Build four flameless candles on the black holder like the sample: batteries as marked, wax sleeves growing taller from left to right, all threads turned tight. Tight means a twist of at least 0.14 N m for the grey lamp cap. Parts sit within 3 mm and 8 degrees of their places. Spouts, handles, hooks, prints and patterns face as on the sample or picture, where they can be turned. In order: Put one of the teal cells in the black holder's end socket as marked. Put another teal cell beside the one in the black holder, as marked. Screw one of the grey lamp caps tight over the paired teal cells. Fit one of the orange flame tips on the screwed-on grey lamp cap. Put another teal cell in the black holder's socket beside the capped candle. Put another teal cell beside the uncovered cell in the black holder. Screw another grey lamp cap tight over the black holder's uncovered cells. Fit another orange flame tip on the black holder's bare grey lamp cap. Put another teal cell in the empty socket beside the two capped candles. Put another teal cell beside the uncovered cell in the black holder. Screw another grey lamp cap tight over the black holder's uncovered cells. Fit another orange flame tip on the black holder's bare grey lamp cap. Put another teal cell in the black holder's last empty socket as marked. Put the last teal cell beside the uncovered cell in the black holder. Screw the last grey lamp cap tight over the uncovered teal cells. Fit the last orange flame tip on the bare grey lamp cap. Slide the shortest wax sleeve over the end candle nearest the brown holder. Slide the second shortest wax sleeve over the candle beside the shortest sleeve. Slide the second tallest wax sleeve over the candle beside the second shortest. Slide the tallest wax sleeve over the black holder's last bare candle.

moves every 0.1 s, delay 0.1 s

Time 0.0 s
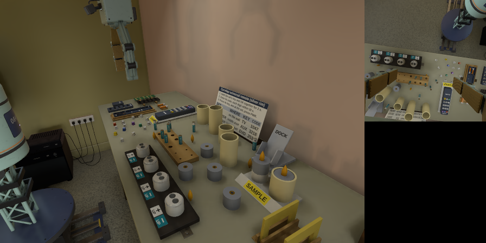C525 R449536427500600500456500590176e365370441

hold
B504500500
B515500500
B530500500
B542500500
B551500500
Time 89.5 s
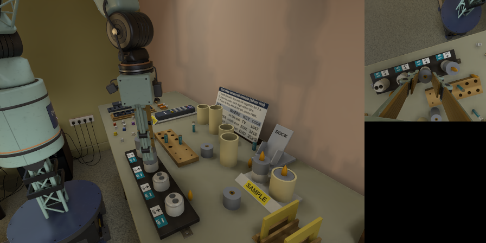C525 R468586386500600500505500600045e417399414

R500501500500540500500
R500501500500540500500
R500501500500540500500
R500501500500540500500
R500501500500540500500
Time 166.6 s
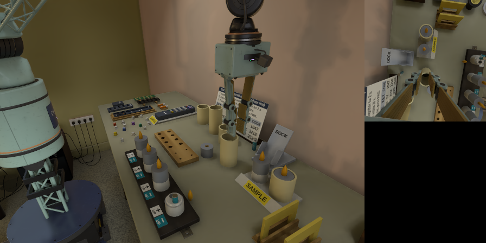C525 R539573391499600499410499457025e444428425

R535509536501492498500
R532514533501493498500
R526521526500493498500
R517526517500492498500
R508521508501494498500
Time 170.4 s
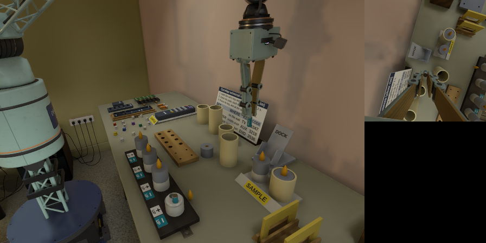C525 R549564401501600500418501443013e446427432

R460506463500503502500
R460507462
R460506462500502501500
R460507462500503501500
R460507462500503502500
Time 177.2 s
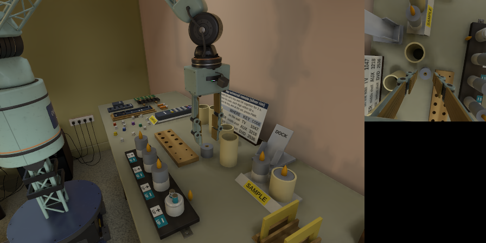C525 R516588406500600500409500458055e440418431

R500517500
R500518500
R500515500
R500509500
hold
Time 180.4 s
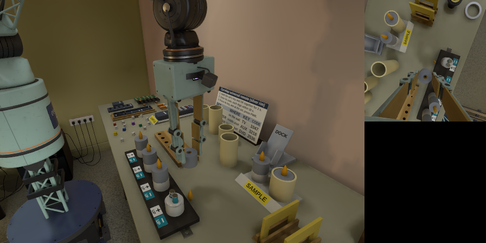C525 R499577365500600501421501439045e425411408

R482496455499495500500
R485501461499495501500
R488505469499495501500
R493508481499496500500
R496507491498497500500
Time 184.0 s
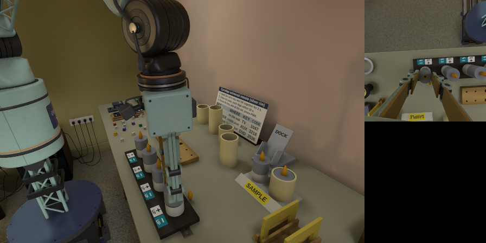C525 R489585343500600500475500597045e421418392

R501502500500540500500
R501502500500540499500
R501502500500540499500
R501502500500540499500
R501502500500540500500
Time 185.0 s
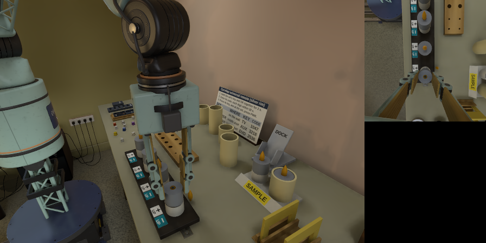C525 R489585343500600500598500522045e421418392

R501502499500540500500
R501501499500540500500
R501501499500540500500
R501501499500540500500
R501501499499540500500
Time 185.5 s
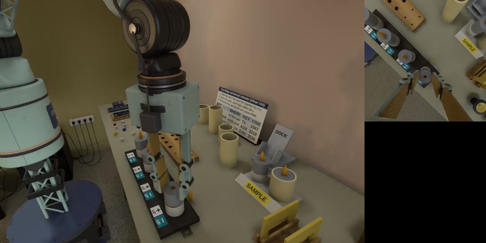C525 R489585343500600500586500448045e421418392

R500501499499540500500
R500501499500540500500
R500501499500540499500
R500501500500540499500
R500501500500540500500
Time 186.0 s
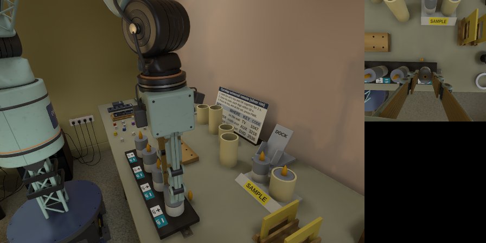C525 R489585343500600500525500403045e421418392

R500501500500540500500
R500501500500539500500
R500501500500534500509
R500501500500519500500
hold
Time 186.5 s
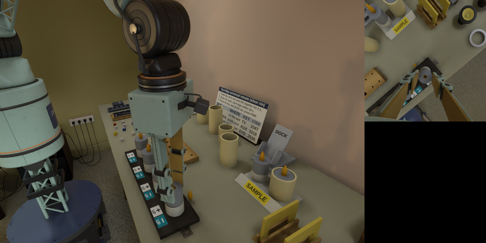C525 R489585343500600500458500409045e421418392

R500501500500500500500
hold
hold
R500500500500495500500
R500500500500479500500
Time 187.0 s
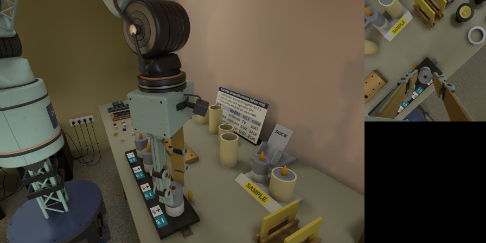C525 R489586343500600500457500410054e421418392

R500500500500465500500
R500500500500460500500
R500500500500460500500
R500500500500460500500
R500500500500460500500
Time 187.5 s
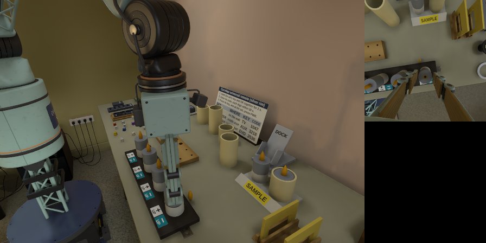C525 R489586343500600500515500401055e421418392

R500500500500460500500
R500500500500460500500
R500500500500460500500
R500500500500460500500
R500500500500460500500
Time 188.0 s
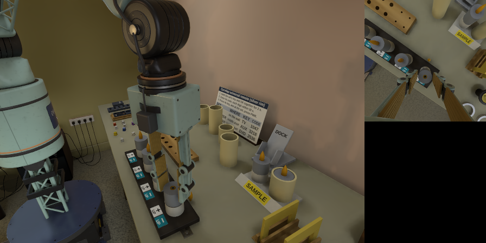C525 R489586343500600500585500447054e421418392

R500500500500460500500
R500500500500460500500
R500500500500461500500
R500500500500460500500
R500500500500460500500
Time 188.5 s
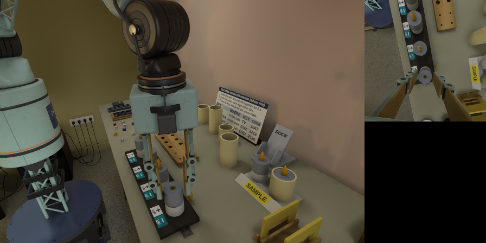C525 R489586343500600500598500521054e421418392

R500500500500460500500
R500500500500460500500
R500500500500460500500
R500500500500460500500
R500500500500460500500
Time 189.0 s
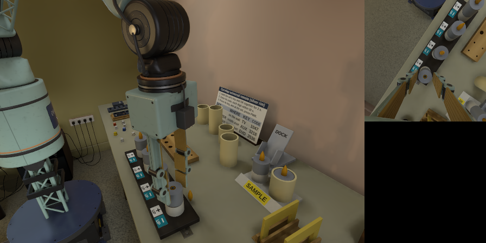C525 R489586343500600500555500584054e421418392

R500500500500461500500
R500500500500473500500
R500500500500489500500
hold
R500500500500500500488
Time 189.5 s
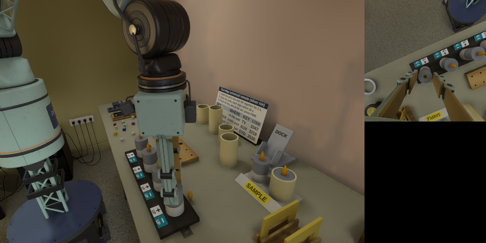C525 R489586343500600500510500600054e421418392

hold
hold
hold
hold
hold
R500501500500509500500
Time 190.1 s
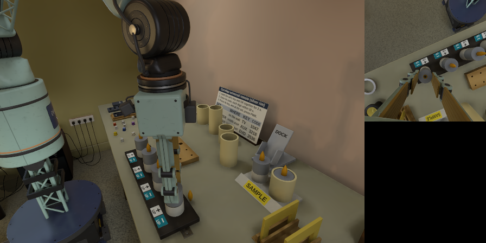C525 R489586343500600500510500600045e421418392

R500501500500518500500
R500501500500528500500
R500501500500536500500
R500501500500540500500
R500501500500540500500
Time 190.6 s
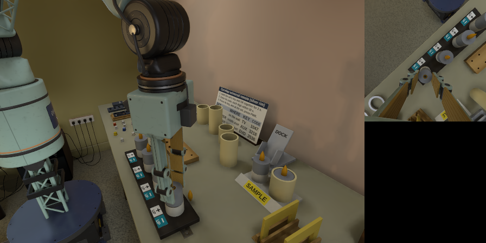C525 R489586343500600500548500587045e421418392

R500501500500540500500
R500501500500540500500
R501501500500540500500
R501501500500540500500
R501501500500540500500
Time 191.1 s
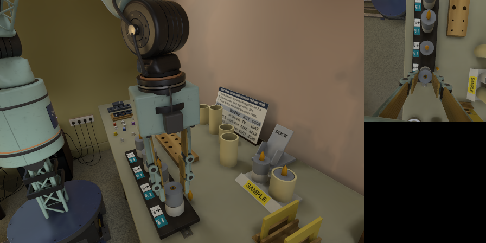C525 R489586343500600500596500528045e421418392

R501501500500540500500
R501501500500540500500
R501501500500540500500
R501501500500540500500
R501500500500540500500
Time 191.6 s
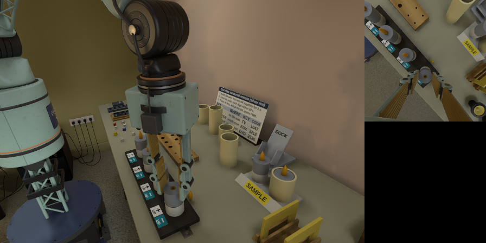C525 R489586343500600500588500453045e421418392

R501500500500540500500
R501500500500540500500
R501500500500540500500
R501500500500540500500
R501500500500540499500
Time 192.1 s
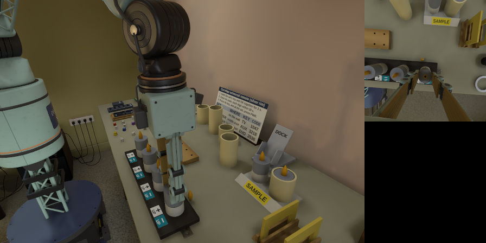C525 R489586343500600500538500407045e421418392

R501500500500540499500
R501500500501540500500
R501500500500532500509
R501500500500516499500
hold
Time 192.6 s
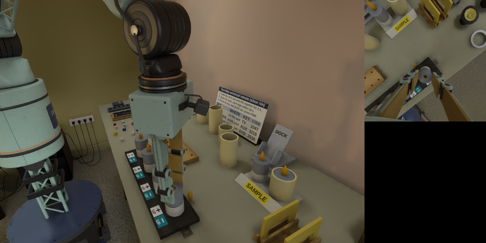C525 R489586343499600500459500409045e421418392

hold
hold
hold
R500500500500492500500
R500500500500476500500
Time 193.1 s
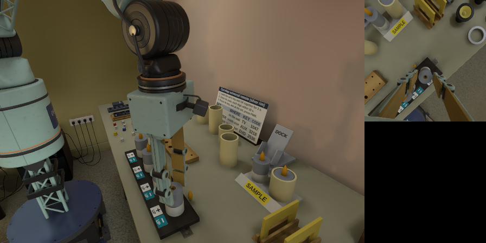C525 R489586343500600500456500410054e421418392

R500500500500464500500
R500500500500461500500
R500500500500461500500
R500500500500461500500
R500500500500460500500
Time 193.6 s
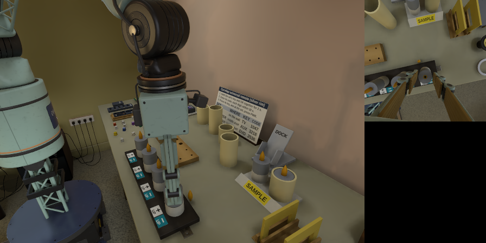C525 R489586343500600500517500401054e421418392

R500500499500461500500
R500500499500461500500
R500500500500461500500
R500500501500461500500
R500500500500461500500
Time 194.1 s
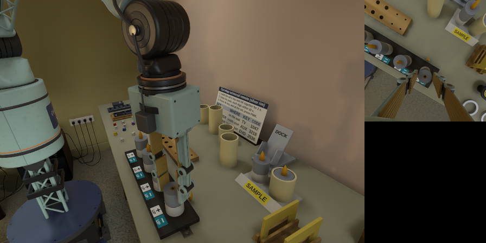C525 R489586343500600500580500440054e421418392

R500500500500460500500
R500500500500461500500
R500500500499461500500
R500500500500461500500
R500500500500461500500
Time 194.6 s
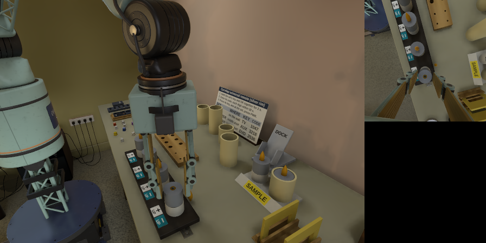C525 R489586343500600500599500512054e421418392

R500501499500461500500
R500500500500461500500
R500500500500461500500
R500500500500461500500
R500500500500461500500
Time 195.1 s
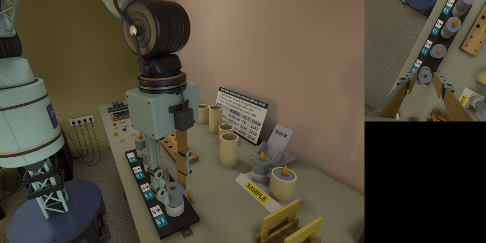C525 R489586343500600500564500577054e421418392

R500500500500461500500
R500500500500460500500
R500500500500460500500
R500500500500469500500
R500500500500485500500
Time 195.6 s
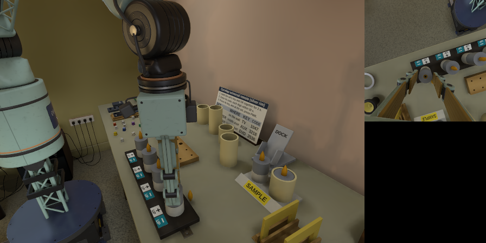C525 R489586343500600500500500600054e421419392

R500500500500496500500
hold
R500500500500501500488
hold
hold
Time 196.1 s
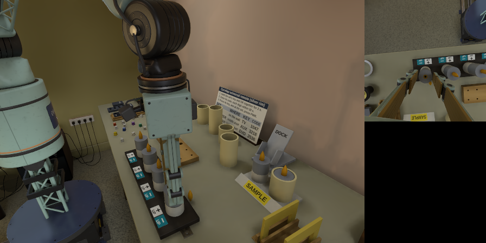C525 R489586343500600500479500598054e421419392

hold
hold
hold
R500500500500503500500
R500501500500511500500
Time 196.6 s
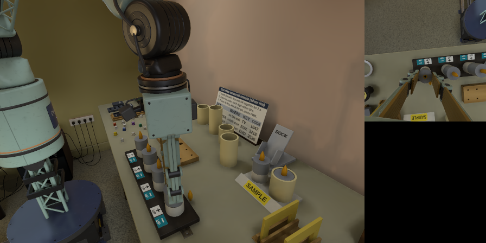C525 R489586343500600500479500598045e421419392

R500501500500522500500
R500501500500532500500
R500501500500537500500
R500501500500539500500
R500501500500539500500
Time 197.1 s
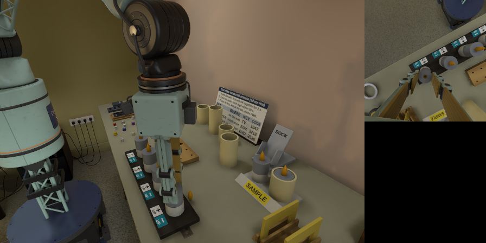C525 R489586343500600500518500598045e421419392

R500501500500540500500
R500501500500540500500
R500501500500539500500
R500501500500539500500
R500501500500540500500
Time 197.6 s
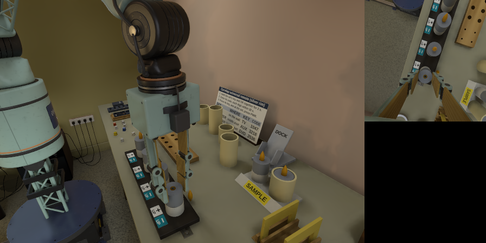C525 R489586343500600500581500559045e421418392

R501501500500540500500
R501501500500539500500
R501501500500539500500
R501500500500540500500
R501500500500540500500
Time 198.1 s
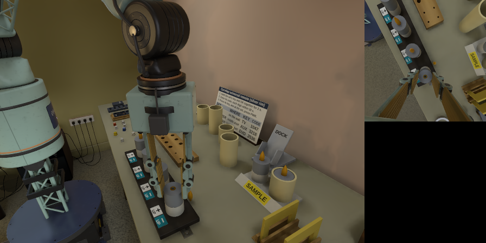C525 R489586343500600500598500479045e421418392

R501500500500539500500
R501500500500539500500
R501500500500540500500
R501500500500540500500
R501500500500539500500
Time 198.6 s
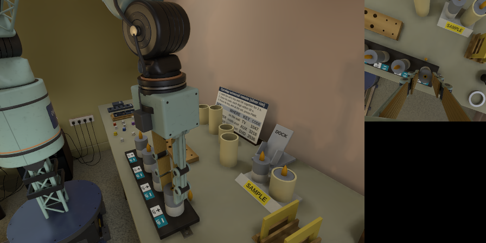C525 R489586343500600500555500417045e421418392

R501500500500539499500
R501500500500539499500
R501500500500527500500
R500500500500512500500
hold
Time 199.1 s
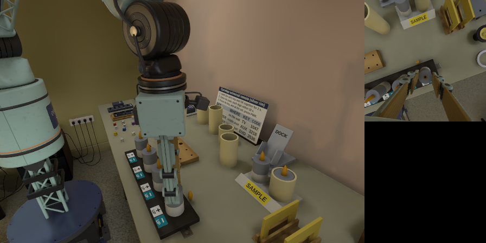C525 R489586343500600500493500400046e421419392

hold
R500500500500501501511
hold
hold
hold
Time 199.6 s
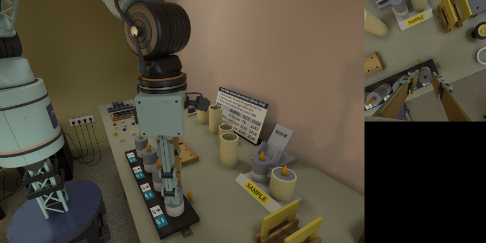C525 R489586343500600500490500400049e421419392

hold
hold
R500493500
R500485500500498500500
R502479502500493500500
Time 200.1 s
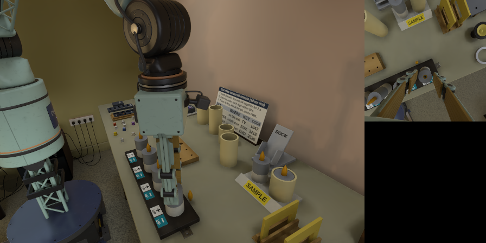C525 R489584343500600500490500400056e421418393

R506481505500488500466
R512492511501485500500
R517505515501485500500
R519515516500485500500
R518516516500485500500
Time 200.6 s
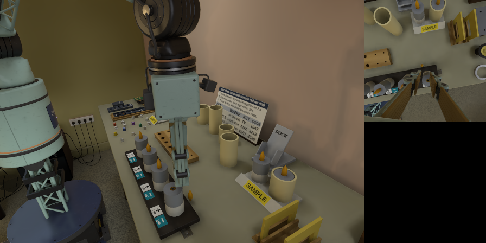C525 R495580348500600500515500401023e421415396

R515515513500485500500
R510515510500486500500
R506512505500489499500
R503508502500492499500
R501504501500496499500
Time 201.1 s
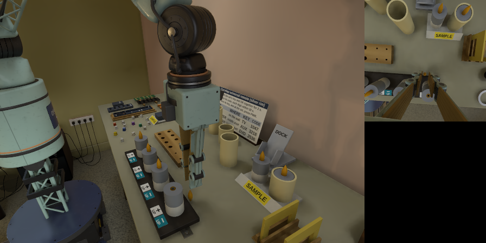C525 R501588353499600500539500408022e428423399

hold
hold
hold
hold
R500506500
R500513500
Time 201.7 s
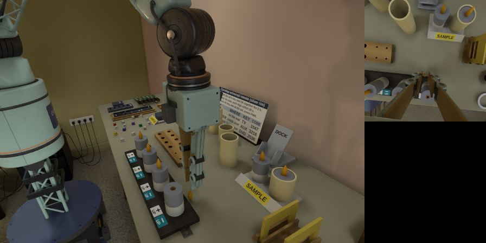C525 R501589354500600500541500409022e428423399

R500521500
R500524500
R500519500
R500512500
R500504500
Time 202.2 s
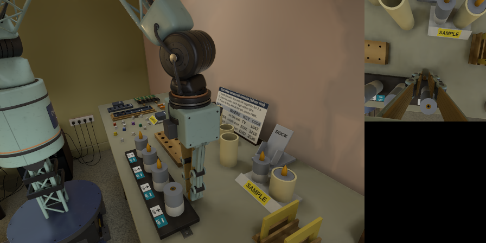C525 R501598354499600500541500409022e431430397

hold
hold
R500500500500500500487
hold
hold
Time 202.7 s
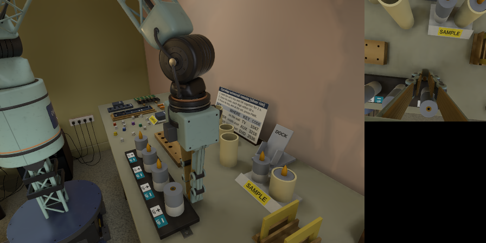C525 R501600354500600500541500409022e432430397

hold
hold
hold
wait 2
R500492500
R500481500
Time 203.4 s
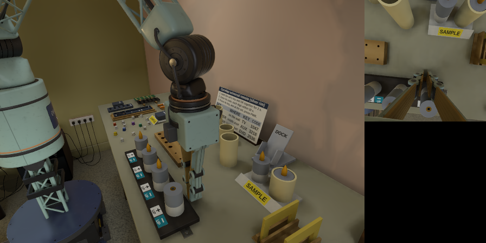C525 R501600354500600500541500409011e432430397

R499465500
R497455498
R494449494
R489453489
R482476482
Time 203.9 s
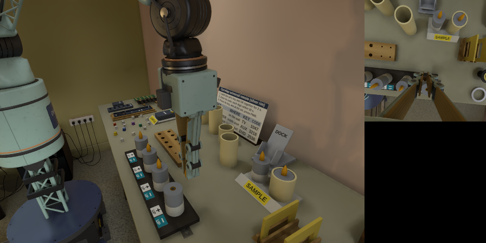C525 R500580352501600499541499409011e425417400

R477501478
R483514483
R492512492
R498507498
hold
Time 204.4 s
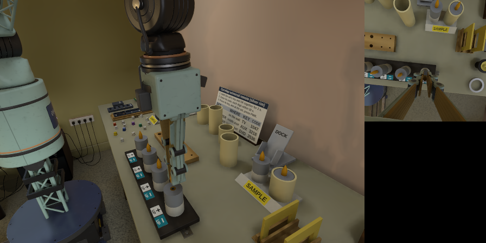C525 R492578344500600500541500409011e419414395

R499500500
hold
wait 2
R500501500
R500503500
R500505500
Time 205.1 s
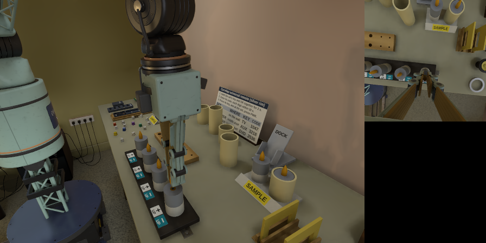C525 R491578344500600500541500409012e420415395

R500506500
R500505500
R500505500
R500506500
R500508500
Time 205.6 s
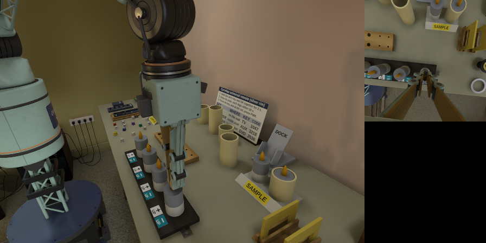C525 R491581344500600500541500409012e421416394

R500509500
R500509500
R500508501
R500499500
hold
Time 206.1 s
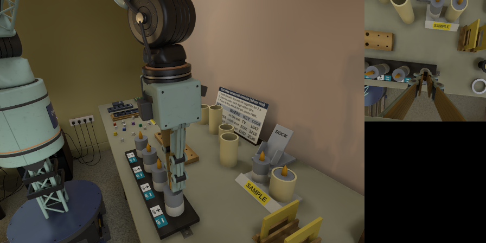C525 R491582344500600500541500409012e421417394

hold
hold
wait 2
R500499501500500500513
hold
hold
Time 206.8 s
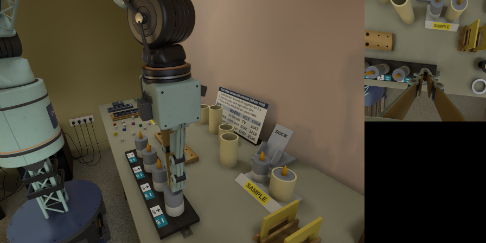C525 R491582344500600500541500409012e421417394

R500500500
hold
hold
hold
hold
R500492500
